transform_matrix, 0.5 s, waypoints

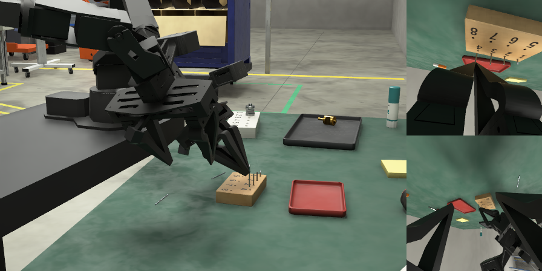R 493 -22 935, 21 48 -85, -98 12 -17, 66. L 520 121 877, 72 2 -69, -2 100 1, 1. Camera 820 -691 1162, -40 88 -26, 91 41 -1
right matrix: -0.023 -0.978 0.208 0.493 -0.869 0.122 0.479 -0.022 -0.494 -0.170 -0.853 0.935; gripper: 0.066
left matrix: -0.692 -0.017 0.722 0.520 -0.004 1.000 0.020 0.121 -0.722 0.011 -0.692 0.877; gripper: 0.001

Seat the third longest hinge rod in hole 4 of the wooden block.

right matrix: -0.021 -0.978 0.209 0.492 -0.869 0.121 0.480 -0.021 -0.494 -0.172 -0.852 0.935
left matrix: -0.692 -0.017 0.722 0.520 -0.002 1.000 0.021 0.123 -0.722 0.014 -0.692 0.873; gripper: 0.000
